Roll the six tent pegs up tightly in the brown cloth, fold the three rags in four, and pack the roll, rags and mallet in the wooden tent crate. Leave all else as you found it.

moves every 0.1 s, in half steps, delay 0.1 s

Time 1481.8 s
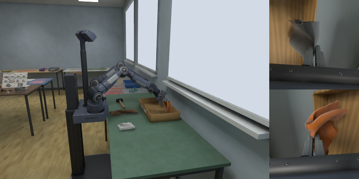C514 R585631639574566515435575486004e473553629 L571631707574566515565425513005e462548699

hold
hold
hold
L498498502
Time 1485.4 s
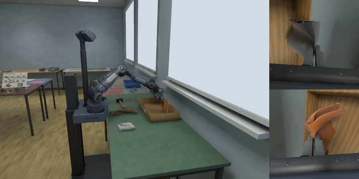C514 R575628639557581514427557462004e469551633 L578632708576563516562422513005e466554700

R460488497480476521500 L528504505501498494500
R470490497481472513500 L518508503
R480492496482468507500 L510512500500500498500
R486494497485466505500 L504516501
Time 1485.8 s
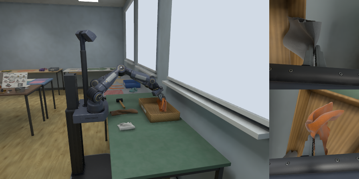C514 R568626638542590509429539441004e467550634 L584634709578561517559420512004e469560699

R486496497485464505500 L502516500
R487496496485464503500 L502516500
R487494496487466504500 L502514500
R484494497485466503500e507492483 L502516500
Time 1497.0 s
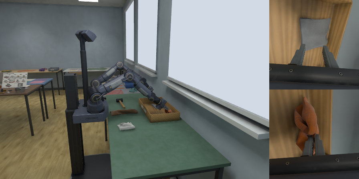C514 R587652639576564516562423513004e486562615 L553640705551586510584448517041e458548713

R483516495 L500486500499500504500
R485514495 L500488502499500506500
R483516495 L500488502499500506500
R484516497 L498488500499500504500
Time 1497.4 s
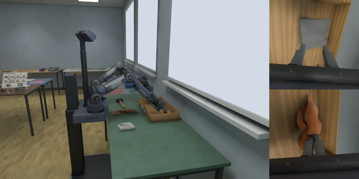C514 R584656638575564516563424513004e487562613 L554638705548587510586451517041e458549714

R482516497500500502500 L498486500499500504500
R485514495 L500486500499500504500
R486512497 L500488500499500506500
R489512496 L498488502
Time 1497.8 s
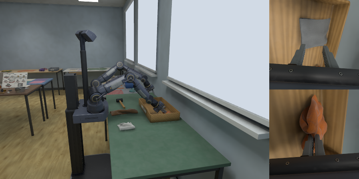C514 R581660638574565516564424513004e488562610 L554636705545589509587454518041e458549715

R489510496 L498488500499500504500
R488508498500500502500 L500486500499500504500
R488506498 L500488502499500506500
R488508498 L500488502
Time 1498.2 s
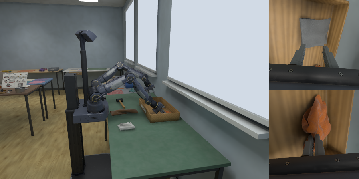C514 R579662638574566515564425513004e489563609 L554633705542591509589458518041e458550715

R489508496 L498488502499500504500
R491508496 L498488500499500504500
R492504499 L498490500499500504500
L498496500
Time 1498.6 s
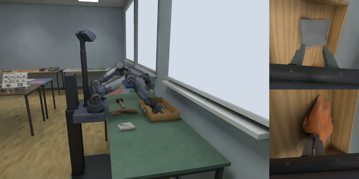C514 R577664637574566515565425513004e489563608 L554631706539592508590461518041e459550716

hold
hold
R494500497
R491500496
R489500496
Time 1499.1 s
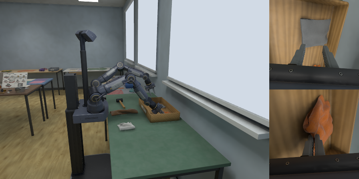C514 R576664637574566515565425513004e489563607 L554631706538592508590461518041e459551715

R489500496
R492500497
hold
hold
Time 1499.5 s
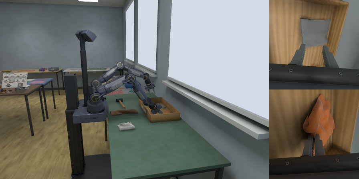C514 R575665636574566515565425513004e489563606 L554631706538592508590461518041e459551715

R498496500500498500510
R498494500500498500518
R498494500500500500500
hold
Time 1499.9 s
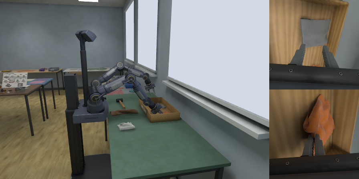C514 R575664636573566516565425514004e489562605 L554631706538592508590461518041e459551715

R498496500
R496496497
R489490496
R481482494
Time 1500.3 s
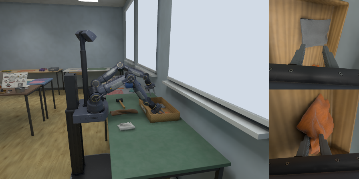C514 R574664636573566516565425514022e489562606 L554631706538592508590461518041e459551715

R476478496
R474478495
R475478493
R477478494
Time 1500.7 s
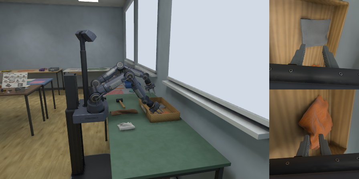C514 R569659635573566516565425514022e487557604 L554631706538592508590461518041e459551715

R484488497
hold
hold
hold
R496478497496500513515 L491494506500500502500
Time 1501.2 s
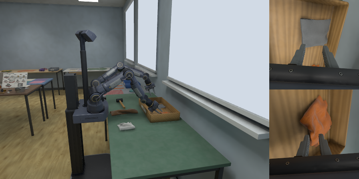C514 R567657635573566516565425514022e485554603 L554631706538592508590461518041e459551715

R494456497493500525520 L486488512499500504503
R498436502495500528500 L481486517499498506500
R502434498495502528513 L483486517499498506500
R507432497495502528500 L483486515499500506500
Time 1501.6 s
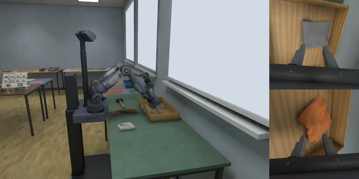C514 R567650634563576514575435516042e476548618 L552630708535593508591464519041e458550717

R507432493493500529503 L483486513497500506504
R508436487493500529500 L483486513499500506500
R508438487493500529500 L483486515499500506500
R502458490496500520500 L488490510
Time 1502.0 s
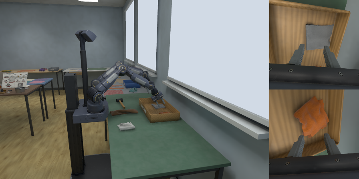C514 R569636634546588510586453518047e471550630 L549627712531595506593468520045e456549719

R499482496498500510500 L493494503500500502500
R496496497500500502500
hold
hold
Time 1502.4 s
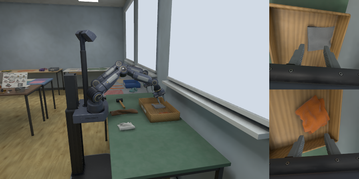C514 R569631633538592508590462519047e472552629 L548626713529595506593470520045e455548720

R475492481503514505500 L501498492498500500500
R452486461506526509500 L504498487496502499500
R442482453508532510500 L505496483494502497500
R444482453508532512500 L505496485494502497500
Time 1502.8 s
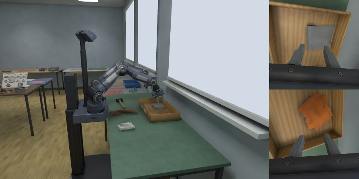C514 R565629629535593506593464509047e469548629 L548626712529595504593470520045e456549720

R443482455510532512500 L505496485494502497500
R444482453510532512500 L505498483494502497500
R442482453508530512500 L503496482494502497500
R442484451506532511500 L503496484494502499500
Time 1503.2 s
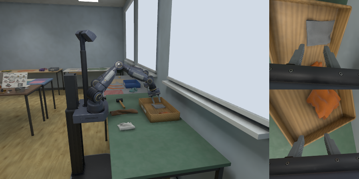C514 R553626620529595506595472485047e463541627 L550625709531595500593469519045e456549720

R444496451506532511500 L505496485494502499500
R442508451504532511500 L507498483494502497500
R442514449502532511500 L505498483494502497500
R440514448502534511500 L503496484494502497500
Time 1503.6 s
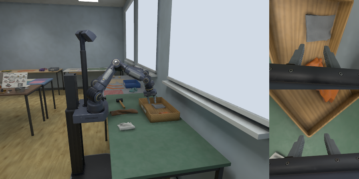C514 R541625609523597504590481462047e458536626 L551625705533594496593469519045e457550720

R440514448504532511500 L505496485494502497500
R440516448504532511500 L505496483494502497500
R442516449502532511500 L505496483494502499500
R440516450502534511500 L505496485494502499500
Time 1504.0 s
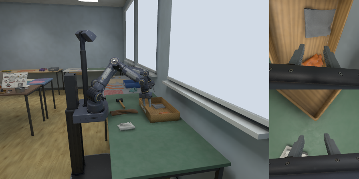C514 R529628598516599502580488441047e456533625 L553625702534594491593468519045e457551720

R442514451502532511500 L505498485494502497500
R440516448502534511500 L505496485494502497500
R440518450502534509500 L503496482496502497500
R435522454502532509500 L505496483494502497500
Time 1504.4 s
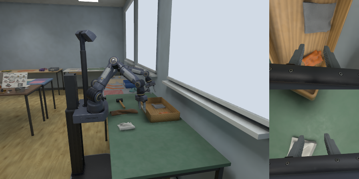C514 R516632588508600501563495423047e455532623 L554624699535593487593467519045e458552720

R428530458501530508500 L505496483494502497500
R423538464499530506500 L505498485494502497500
R423542466499530504500 L505496483494502497500
R423540466499530504500e514504492 L505496485494502499500
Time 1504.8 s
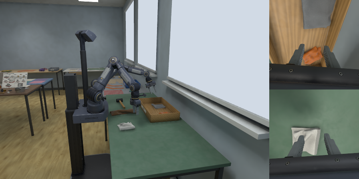C514 R502639579503600500543499410047e455531621 L556624696537591483592466519045e458553720

R421542465499530504500e519506487 L505496485494502499500
R427538466499528504500e520506481 L504498487494502497500
R453524479500518502500 L502498490
hold
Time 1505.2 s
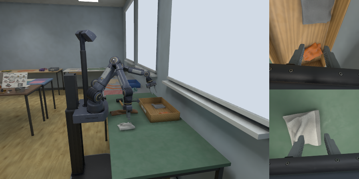C514 R486647572501600500523499403047e458531618 L557624693538590478592466519045e459555720

R496500499
hold
L491498502502500502500
R500504500502500500500 L464500518507498505500
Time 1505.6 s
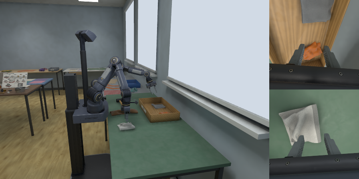C514 R484648571500600499520499402047e459531617 L557624692538590478592466519045e459555720

R500510498 L433502534511496508503
R500514498502498500500 L416502546514496511500
R500514498 L414502545514496513500
R500514498502498500500 L416504546516494513500
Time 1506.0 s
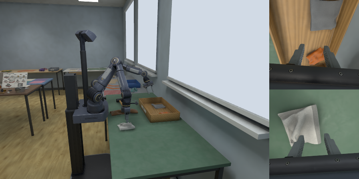C514 R484650571500600501521501402047e461532615 L546624698534593485593469519045e452548723

R500512498502498500500 L416504546516494513500
R500512498502498500500 L416502546514496513500
R500514498502498500500 L417502544514496513500
R500514498502498500500 L415504543512496512500
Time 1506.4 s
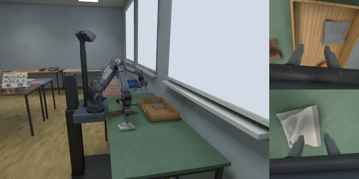C514 R485654571499600502522502403047e464533613 L528625708525597496595476520048e442539725

R500514498502498500500 L415506541510496512503e455478514
R500514500502498500500 L414512539504496511500e454482518
R500514498502498500500 L414516537500498512500
R500512498502498500500 L417516534498498512500
